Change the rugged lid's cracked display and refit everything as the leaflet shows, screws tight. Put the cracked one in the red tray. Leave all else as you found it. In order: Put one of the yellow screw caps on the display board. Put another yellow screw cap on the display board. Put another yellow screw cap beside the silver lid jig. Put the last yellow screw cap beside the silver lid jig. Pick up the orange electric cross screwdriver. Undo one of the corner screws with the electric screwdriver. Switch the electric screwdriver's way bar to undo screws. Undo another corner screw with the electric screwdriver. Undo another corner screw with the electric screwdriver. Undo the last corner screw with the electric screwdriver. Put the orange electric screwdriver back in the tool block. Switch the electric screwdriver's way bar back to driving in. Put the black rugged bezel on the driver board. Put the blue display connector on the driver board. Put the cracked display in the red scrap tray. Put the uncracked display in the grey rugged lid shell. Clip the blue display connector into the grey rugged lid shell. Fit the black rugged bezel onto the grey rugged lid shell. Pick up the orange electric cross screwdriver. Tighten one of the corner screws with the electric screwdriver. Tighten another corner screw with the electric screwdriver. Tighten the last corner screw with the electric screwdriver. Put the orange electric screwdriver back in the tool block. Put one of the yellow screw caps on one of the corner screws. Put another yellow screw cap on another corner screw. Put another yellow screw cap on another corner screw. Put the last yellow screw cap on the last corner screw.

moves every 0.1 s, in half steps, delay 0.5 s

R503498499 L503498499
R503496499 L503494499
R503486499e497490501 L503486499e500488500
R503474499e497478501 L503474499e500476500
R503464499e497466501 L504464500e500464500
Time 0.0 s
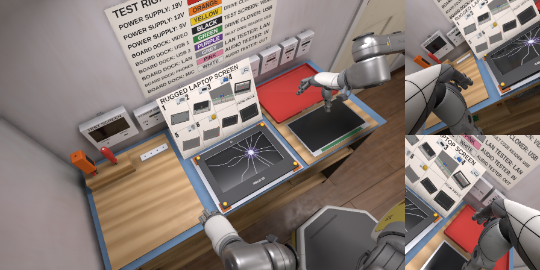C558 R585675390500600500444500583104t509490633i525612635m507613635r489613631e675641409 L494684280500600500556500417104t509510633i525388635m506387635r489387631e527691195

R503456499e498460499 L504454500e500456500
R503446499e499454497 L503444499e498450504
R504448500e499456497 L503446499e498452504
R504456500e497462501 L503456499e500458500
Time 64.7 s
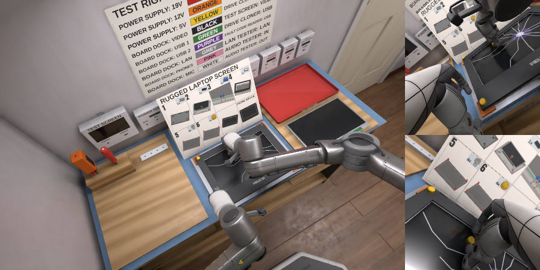C558 R505723366500600500455500589014t516530622i518572624m507547580r489543571e607676335 L496715307499600501546501411034t514484625i516415627m506453580r489456571e452674215

R503492499t501505500i500494500 L503498499501500498500i500505500
R504486497t501505500i501494500 L503498499t501496500i501505500
R510476498t501505500i501494499e504484509 L503498499500500500500
R516472499t500502499i500498498 Lt500496500i500503500
R518474500t501505498i501495497m500500499r500500499 Lt500497499i500503499
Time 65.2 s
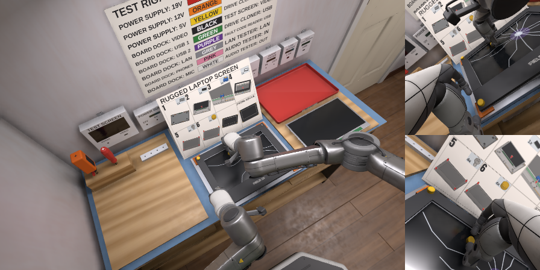C558 R505723366500600500455500589006t517535622i519566624m507547580r489543571e607676335 L496716308500600500545501411023t515477623i517423624m506453580r489456571e452675216

R516480499t501508496i502491495m500500496r500500497 Lt500499500i500501500
R510488498t501510496i502490495 Lt500499500
R505494498t501510496m500500497r500500497
Rt501510496m500500497r500500497
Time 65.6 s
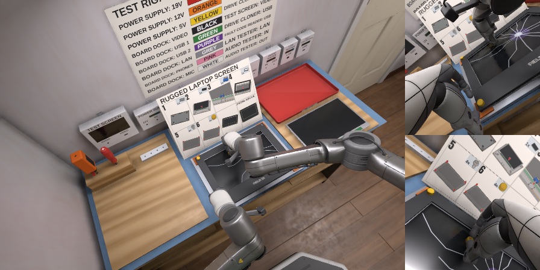C558 R506720366500600500455500589000t518539623i519562625m507547580r489543571e608673337 L496716308500600501545500411015t516472622i518429624m506453580r489456571e452675216

Rt501510496m500500497r500500497
R504498500t501510496m500500497r500500497
R516498504t501510496m500500497r500501497
R533498510
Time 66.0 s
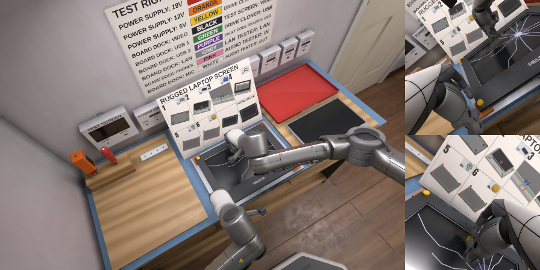C558 R509717366500600500455500589000t518539623i519562624m507547576r489543568e610673338 L496716308500600501545500411012t516469622i518430624m506453580r489456571e452675215

R556500517t501510496m500500497r500501497
R576500523
R588500529e581502521
R590500530t501510496m500501498r500502499
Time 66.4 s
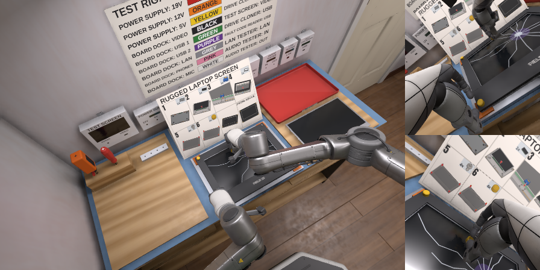C558 R509717366500600500455500589000t518539623i519562624m507547573r489544564e611673339 L496716308500600501545500411011t516469622i518429624m506453580r489456571e452675216

R590500530
R590500530
R591502528
R591500528e580490505
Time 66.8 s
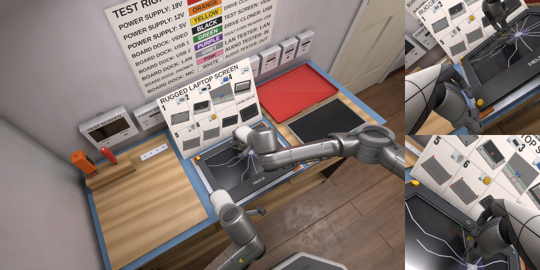C558 R522717370500600500455500589000t518539623i519562624m507547569r489545561e625674342 L496716308500600501545500411011t516469622i518429624m506453580r489456571e452675215

R590500530e580486502
R590500530e580488498
R588500529e577488494
R585506527
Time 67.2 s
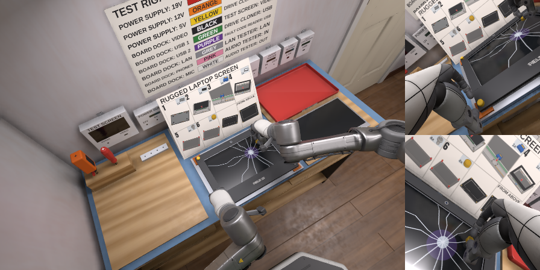C558 R540717377500600500455499589000t518539623i519562624m507548568r489547560e644675344 L496716308500600501545500411011t516469622i518429624m506453580r489456571e452675215

R562526520
R533544510
R512542504
R503528499
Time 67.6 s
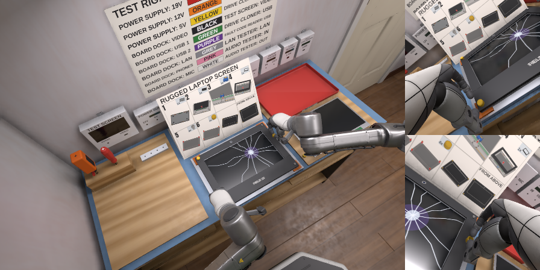C558 R559718383500600500455500589000t518539623i519562624m507548568r489547560e662672344 L496716308500600501545500411011t516469622i518429624m506453580r489456571e452675215

hold
hold
hold
hold
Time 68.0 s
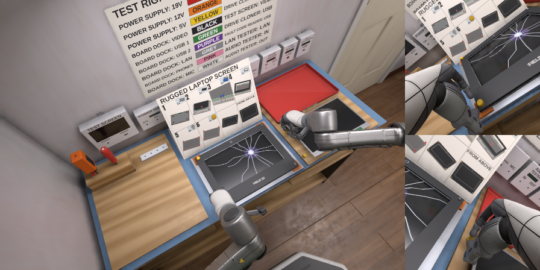C558 R570724387500600500455500589000t518539623i519562624m507548568r489547560e669675341 L496716308500600501545500411011t516469622i518429624m506453580r489456571e452675215

Rt501505498i501495498
Rt500501500i500500501
Rt500499500i500501500
hold
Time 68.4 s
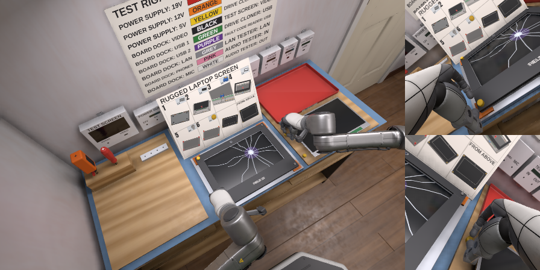C558 R570726387500600500455500589000t518538623i519562624m507548568r489547560e669675341 L496716308500600501545500411011t516469622i518429624m506453580r489456571e452675215

Rt500498500i500502500 L501498498
Rt500498500i500502500
Rt499494500i499506500m500500501
Rt499492500i499508500m500499506r500498505
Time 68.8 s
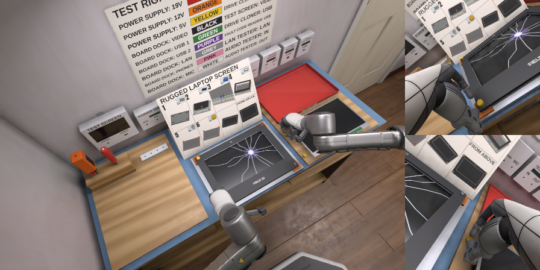C558 R570726387500600500455500589001t518538623i519562624m507548568r489547560e669675341 L496716308500600500545500411011t516469622i518429624m506453580r489456571e452675215

Rt498491500i498510500r500497507
Rt498490500i498510500m500500507r500497507
Rt498490499i498510499m500500506r500499506
Rt498490502i499510502m500500505
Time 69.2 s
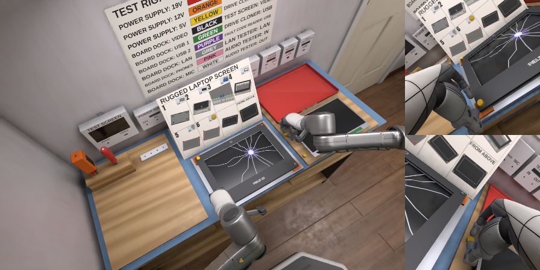C558 R570727387500600500455500589004t517536623i519564624m507548568r489547560e669676341 L496716308500600500545500411011t516469622i518429624m506453580r489456571e452675215

Rm500500503
Rr500500501
Ri500501501m500500501
hold
